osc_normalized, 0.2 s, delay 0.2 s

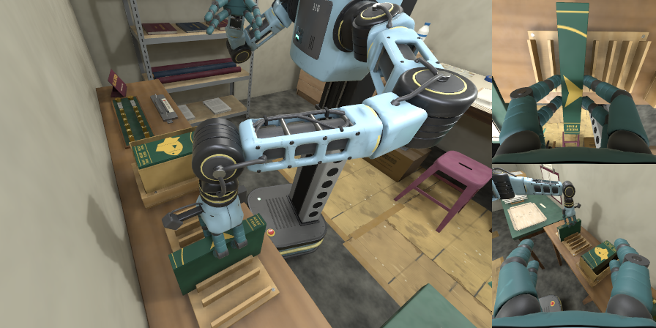R 363 55 422, 27 86 -43, 95 -30 1, 112, tips 19 -66 131, 19 66 131, -19 66 131, -19 -66 131. L 469 492 145, 0 0 -100, 29 -96 0, 26, tips 19 19 130, 19 -24 131, -19 -24 131, -19 18 131. Base. Camera 498 721 556, -21 -71 -68, -97 23 6

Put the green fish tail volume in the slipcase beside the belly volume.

[0.000, 0.000, 0.000, 0.000, 0.000, 0.000, -1.00, 0.000, 0.000, 0.000, 0.000, 0.000, 0.000, 0.000, 0.000, 0.000, 0.000, 0.000, 0.000, 0.002, 0.004, 0.188, 0.000, 0.000, 0.000, 0.82, 0.000, 0.000, 0.000, 0.000, 0.000, 0.000, 0.000, 0.000, 0.000, 0.000, 0.000, 0.000, 0.000, 0.000, 0.000]
